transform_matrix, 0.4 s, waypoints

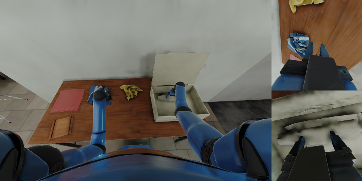R 621 -410 41, 13 1 -99, 1 -100 -1, 90. L 509 208 192, 37 0 -93, -91 -17 -37, 27. Base. Camera 104 -3 874, 60 -3 -80, -4 -100 0
right matrix: 0.992 0.011 0.126 0.621 0.010 -1.000 0.013 -0.410 0.127 -0.012 -0.992 0.041; gripper: 0.090
left matrix: 0.160 -0.914 0.373 0.509 -0.985 -0.173 -0.002 0.208 0.066 -0.367 -0.928 0.192; gripper: 0.027
base: 0.000 0.000 0.000

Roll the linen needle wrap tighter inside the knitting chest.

right matrix: 0.996 0.010 0.092 0.615 0.010 -1.000 0.006 -0.410 0.092 -0.005 -0.996 0.041
left matrix: 0.157 -0.916 0.370 0.508 -0.986 -0.169 -0.001 0.208 0.064 -0.364 -0.929 0.193
